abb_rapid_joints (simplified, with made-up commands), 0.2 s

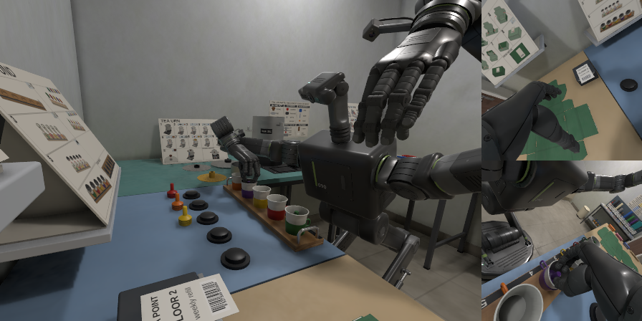R joints 110 69 -67 122 135 -83 -51, 373 -192 78, -3 8 -100, -33 94 8, 14, tips 15 33 124, 23 62 126, 6 62 125, -10 40 66, -21 39 59. L joints 153 56 -80 94 94 -103 39, 515 300 304, 0 -1 -100, -100 0 0, 96, tips 15 12 123, 21 -106 124, 4 -106 125, -13 -107 122, -28 -104 102. Torso joints 72. Base. Camera 861 443 327, -56 -80 -21, -82 57 3
T_ROB_R: MoveAbsJ [110.3,69.2,-67.4,122.2,134.9,-82.6,-51.3], v10, fine, tool0;
T_ROB_R: g_MoveTo 14.2;
T_ROB_R: Set_thumb [15.0,32.7,124.2];
T_ROB_R: Set_index [23.5,61.9,125.6];
T_ROB_R: Set_middle [6.0,61.9,124.7];
T_ROB_R: Set_ring [-9.6,40.0,65.6];
T_ROB_R: Set_little [-20.9,39.1,59.1];
T_ROB_L: MoveAbsJ [153.3,55.9,-80.4,93.7,93.9,-103.2,38.7], v10, fine, tool0;
T_ROB_L: g_MoveTo 96.0;
T_ROB_L: Set_thumb [15.0,12.0,123.1];
T_ROB_L: Set_index [21.1,-105.7,124.2];
T_ROB_L: Set_middle [4.0,-106.2,125.3];
T_ROB_L: Set_ring [-12.5,-106.9,121.5];
T_ROB_L: Set_little [-28.1,-104.4,102.2];
Set_torso [72.5];
Set_base [0.0,0.0,0.0];

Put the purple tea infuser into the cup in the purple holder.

T_ROB_R: MoveAbsJ [110.2,69.3,-67.5,122.4,134.7,-82.6,-51.4], v10, fine, tool0;
T_ROB_R: g_MoveTo 14.9;
T_ROB_R: Set_thumb [15.0,32.1,124.3];
T_ROB_R: Set_index [23.5,61.9,124.8];
T_ROB_R: Set_middle [6.0,62.2,124.9];
T_ROB_R: Set_ring [-9.6,40.2,65.2];
T_ROB_R: Set_little [-21.1,39.2,58.8];
Set_base [-0.1,0.0,0.0];
